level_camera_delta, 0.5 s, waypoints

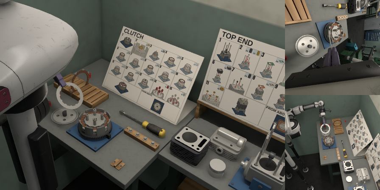R -267 678 963, 58 68 -45, 54 -74 -41, 1. Base. Camera 1643, 4 59 80, 100 -6 0

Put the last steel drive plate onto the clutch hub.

R585535452462501452499 B500500500
